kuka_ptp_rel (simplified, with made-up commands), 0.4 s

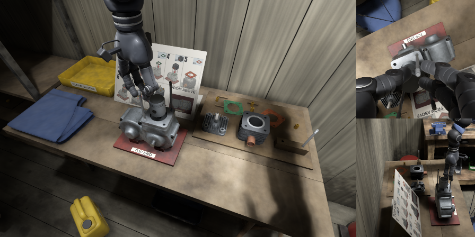R joints 123 3 -92 113 -76 30 148, 506 204 283, 0 0 -100, 57 82 0, 13, tips 0 -18 176, 15 18 178, -15 16 178. Torso joints 611. Base. Camera 134 15 606, 66 15 -74, 21 -98 0

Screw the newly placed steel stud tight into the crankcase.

PTP_REL {A1 3.00, A2 -0.54, A3 -3.19, A4 -0.28, A5 4.27, A6 1.40, A7 -40.64}
GRIP(14.0)
